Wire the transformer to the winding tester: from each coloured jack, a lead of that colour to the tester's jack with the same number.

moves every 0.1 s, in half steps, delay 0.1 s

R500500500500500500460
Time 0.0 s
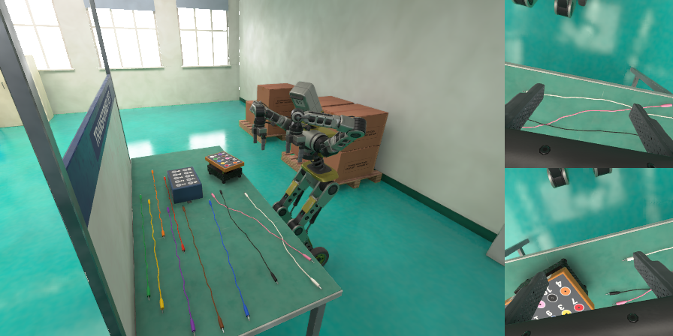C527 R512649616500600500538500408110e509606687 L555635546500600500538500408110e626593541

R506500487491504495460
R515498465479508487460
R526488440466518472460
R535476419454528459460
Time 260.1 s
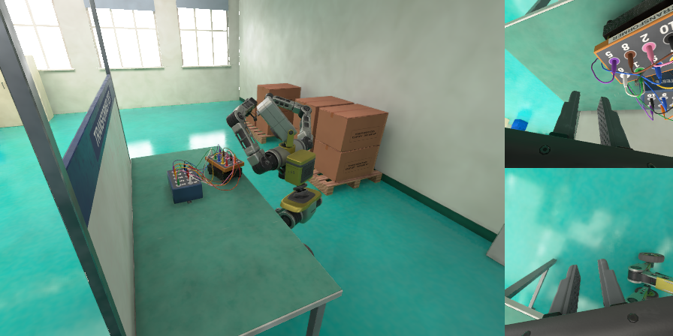C527 R538652742510598518588500453025e599620715 L469639672443582508486500401024e477602599

done
